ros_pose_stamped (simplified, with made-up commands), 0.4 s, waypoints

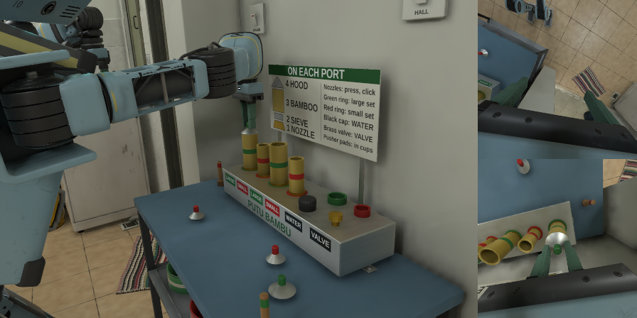R 642 -85 225, 0 -1 -100, 25 97 -1, 27. L 362 300 346, 0 1 -100, 0 100 1, 110. Base. Camera -90 -898 463, 61 73 -30, 75 -66 -7
right_pose: {position: {x: 0.6425, y: -0.0850, z: 0.2250}, orientation: {x: -0.124, y: -0.992, z: 0.003, w: 0.001}}
right_gripper: {position: 0.0274}
left_pose: {position: {x: 0.3622, y: 0.2999, z: 0.3465}, orientation: {x: -0.001, y: 1.000, z: 0.003, w: 0.002}}
left_gripper: {position: 0.1100}
base: {forward: 0.0000, left: 0.0000, turn_left: 0.000}

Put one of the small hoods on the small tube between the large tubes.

right_pose: {position: {x: 0.6412, y: -0.0851, z: 0.2366}, orientation: {x: -0.124, y: -0.992, z: 0.004, w: 0.001}}
right_gripper: {position: 0.0284}
left_pose: {position: {x: 0.3624, y: 0.2999, z: 0.3464}, orientation: {x: -0.001, y: 1.000, z: 0.003, w: 0.002}}
base: {forward: -0.0001, left: -0.0001, turn_left: 0.000}
